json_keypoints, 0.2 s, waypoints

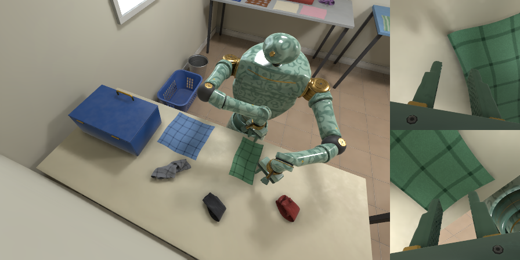R 393 36 81, -1 7 -100, -50 -87 -5, 34. L 597 130 79, 0 -17 -99, -49 -86 15, 34. Base. Camera 1031 -47 960, -51 -23 -83, -42 91 1
{"right": {"points": [393.6, 27.8, 201.0, 406.1, 59.0, 82.7, 379.3, 12.2, 79.8]}, "left": {"points": [597.6, 150.3, 197.1, 584.0, 106.7, 82.9, 610.7, 153.0, 74.9]}, "base": [0.0, 0.0, 0.000]}

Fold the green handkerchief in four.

{"right": {"points": [398.2, -2.2, 202.8, 414.9, 33.4, 86.2, 381.5, -8.8, 81.1]}, "left": {"points": [588.5, 152.4, 198.1, 571.1, 109.5, 84.2, 604.6, 151.2, 76.2]}}
